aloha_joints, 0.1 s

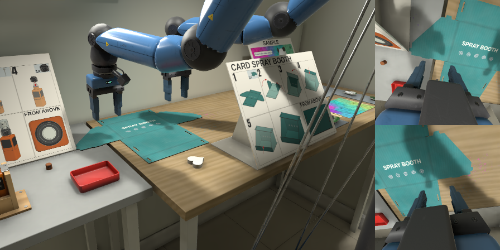R joints -30 37 53 0 -90 34, 569 67 112, 0 0 -100, -8 -100 0, 60. L joints 12 25 71 2 -90 -17, 597 321 98, 10 -1 -99, -8 -100 0, 60. Torso joints 778. Base. Camera -163 698 410, 67 -63 -39, -68 -73 2
[0.215, 0.431, 1.236, 0.032, -1.568, -0.290, 0.64, -0.524, 0.642, 0.928, 0.002, -1.569, 0.600, 0.64, 0.778, 0.000, 0.000, 0.000]

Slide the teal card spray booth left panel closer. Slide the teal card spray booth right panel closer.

[0.216, 0.427, 1.245, 0.032, -1.571, -0.291, 0.64, -0.526, 0.637, 0.939, 0.001, -1.574, 0.602, 0.64, 0.778, 0.009, -0.002, -0.008]
